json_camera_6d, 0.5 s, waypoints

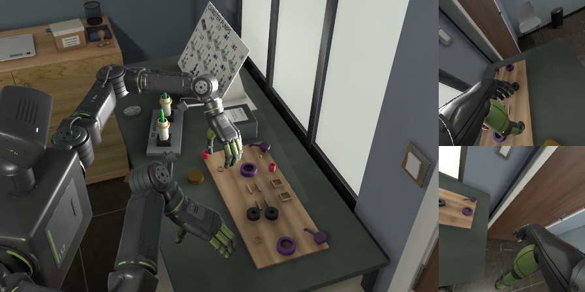R -34 217 1132, 0 76 65, 99 10 -11, 96, tips 15 -12 123, 21 106 124, 4 106 125, -13 107 122, -28 104 102. L -1 34 1534, -9 80 59, -67 -49 56, 64, tips 15 -7 124, 21 -87 125, 4 -87 125, -12 -87 122, -28 -89 109. Base. Camera 1183, 0 -76 -65
{"right": {"position": [-0.034, 0.217, 1.132], "rotation": [0.146, -0.644, 0.751, 0.989, 0.097, -0.109], "gripper": 0.096, "thumb": [0.015, -0.012, 0.123], "index": [0.021, 0.106, 0.124], "middle": [0.004, 0.106, 0.125], "ring": [-0.013, 0.107, 0.122], "little": [-0.028, 0.104, 0.102]}, "left": {"position": [-0.001, 0.034, 1.534], "rotation": [-0.736, 0.348, -0.580, -0.671, -0.489, 0.557], "gripper": 0.064, "thumb": [0.015, -0.007, 0.124], "index": [0.021, -0.087, 0.125], "middle": [0.004, -0.087, 0.125], "ring": [-0.012, -0.087, 0.122], "little": [-0.028, -0.089, 0.109]}, "base": [0.000, 0.000, 0.000]}

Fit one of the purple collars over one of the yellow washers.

{"right": {"position": [-0.035, 0.217, 1.132], "rotation": [0.146, -0.645, 0.750, 0.989, 0.097, -0.110], "gripper": 0.096, "thumb": [0.015, -0.012, 0.123], "index": [0.021, 0.106, 0.124], "middle": [0.004, 0.106, 0.125], "ring": [-0.013, 0.107, 0.122], "little": [-0.028, 0.104, 0.102]}, "left": {"position": [0.123, 0.169, 1.450], "rotation": [-0.744, 0.402, -0.534, -0.668, -0.489, 0.561], "gripper": 0.064, "thumb": [0.015, -0.007, 0.124], "index": [0.021, -0.087, 0.125], "middle": [0.004, -0.087, 0.125], "ring": [-0.012, -0.087, 0.122], "little": [-0.027, -0.090, 0.109]}, "base": [0.000, 0.000, 0.000]}
